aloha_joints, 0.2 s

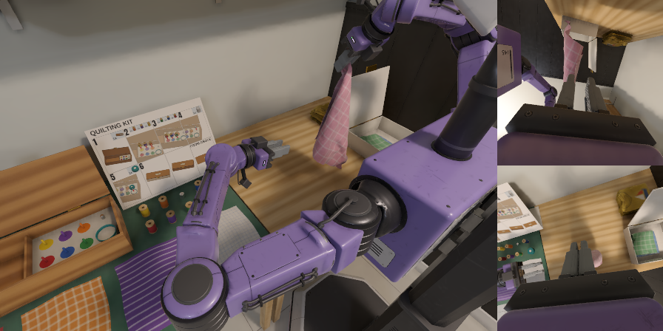R joints 141 29 95 108 -31 -125 -52, 397 -52 457, 59 -5 -81, -8 -100 0, 6. L joints 84 90 92 129 -1 -58 -68, 387 149 256, 4 -97 -22, 100 4 0, 22. Torso joints 692. Base. Camera -65 541 717, 64 -38 -67, -53 -85 -2
[1.462, 1.575, 1.602, 2.245, -0.022, -1.005, -1.188, 0.24, 2.455, 0.515, 1.657, 1.885, -0.536, -2.177, -0.914, 0.06, 0.692, 0.000, 0.000, 0.000]

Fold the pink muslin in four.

[1.466, 1.606, 1.602, 2.334, -0.102, -0.873, -1.172, 0.24, 2.454, 0.515, 1.657, 1.886, -0.537, -2.177, -0.915, 0.05, 0.692, 0.000, 0.000, 0.000]
